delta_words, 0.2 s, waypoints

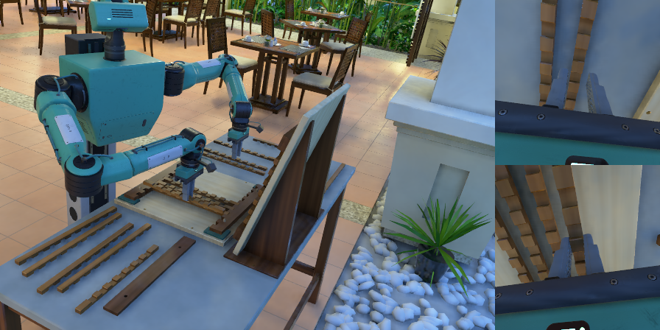R -109 788 1369, 0 100 0, -43 0 -90, 17. L 53 810 1810, 0 100 0, -45 0 -89, 26. Base. Camera 863, 5 43 90, 99 -13 0

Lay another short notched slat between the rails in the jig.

R down 7 away 1 close 9 L down 10 near 1 B500500500
